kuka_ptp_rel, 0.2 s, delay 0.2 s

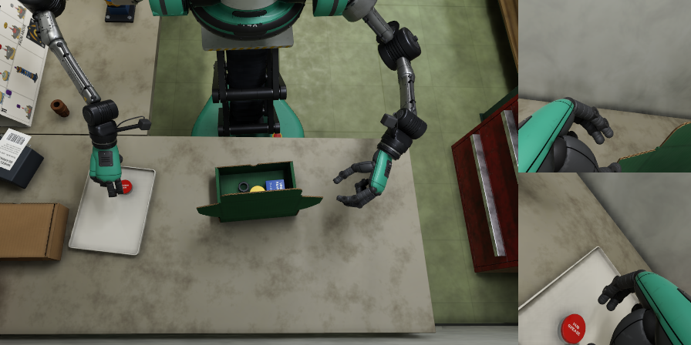R joints 56 91 -65 121 49 -50 41, 465 -395 90, 1 -18 -98, 100 3 0, 50, tips 15 14 124, 24 80 125, 6 80 126, -10 40 66, -22 39 59. L joints 32 48 -11 104 80 -54 40, 574 195 225, 9 -81 -57, -100 -8 -4, 31, tips 15 -24 124, 23 -70 125, 6 -70 125, -10 -40 66, -22 -39 59. Torso joints 236. Base. Camera 831 -54 1111, -33 5 -94, 7 100 3

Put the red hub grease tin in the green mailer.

R: PTP_REL {A1 -1.80, A2 -1.51, A3 -1.24, A4 -1.63, A5 -3.56, A6 1.79, A7 2.28}
R: GRIP(54.9)
L: PTP_REL {A1 -0.05, A2 0.03, A3 0.04, A4 0.04, A5 0.02, A6 0.01, A7 0.00}
L: GRIP(31.1)
